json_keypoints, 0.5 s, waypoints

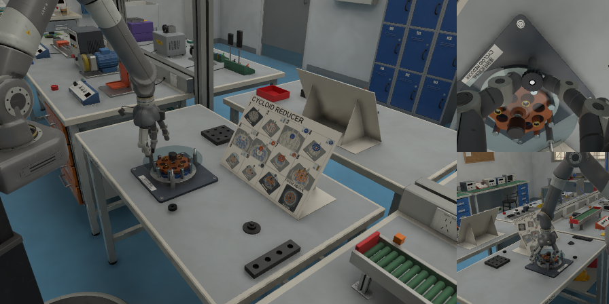R 502 -56 97, 0 0 -100, 94 33 0, 25, tips 0 -26 176, 30 101 173, 0 22 178, -30 101 173. Base. Camera -371 -853 722, 77 41 -48, 48 -88 2
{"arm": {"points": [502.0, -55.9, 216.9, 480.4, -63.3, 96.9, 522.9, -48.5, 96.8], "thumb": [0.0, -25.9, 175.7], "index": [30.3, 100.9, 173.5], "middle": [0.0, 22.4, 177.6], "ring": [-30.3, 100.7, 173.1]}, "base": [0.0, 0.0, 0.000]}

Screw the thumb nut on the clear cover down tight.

{"arm": {"points": [502.0, -56.3, 217.4, 478.6, -48.0, 97.5, 524.5, -63.6, 97.3], "thumb": [0.0, -28.2, 175.8], "index": [30.3, 100.7, 173.7], "middle": [0.0, 24.5, 177.9], "ring": [-30.3, 100.7, 173.3]}}
